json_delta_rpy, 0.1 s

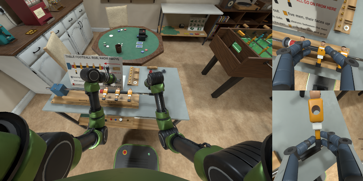R 581 -129 913, 32 -49 -81, -32 -86 39, 8, tips 0 -12 145, 12 13 147, -12 13 147. L 553 209 985, 48 9 -87, 15 -99 -2, 34, tips 0 26 145, 12 -25 146, -12 -25 146. Base. Camera 106 5 1543, 57 4 -82, 6 -100 0

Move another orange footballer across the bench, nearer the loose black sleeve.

{"right": {"position": {"x": 18.9, "y": 6.9, "z": -8.6}, "rotation": {"roll": -5.2, "pitch": 3.5, "yaw": 3.6}, "grip": 0.00, "thumb": {"thumb_x": 0.0, "thumb_y": -1.3, "thumb_z": 0.4}, "index": {"index_x": 0.0, "index_y": -1.0, "index_z": -1.0}}}
